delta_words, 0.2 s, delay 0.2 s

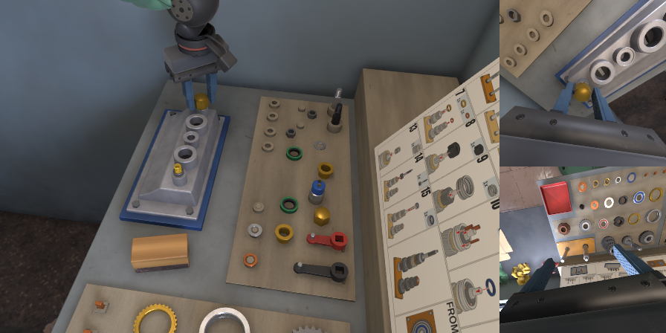R -90 201 -212, 0 100 0, 6 0 100, 110. L -86 504 609, 0 100 1, -87 0 -49, 35. Base. Camera 601, 2 76 65, 100 -2 0

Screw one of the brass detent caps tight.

R right 0 L away 1 tipaway 0 close 35
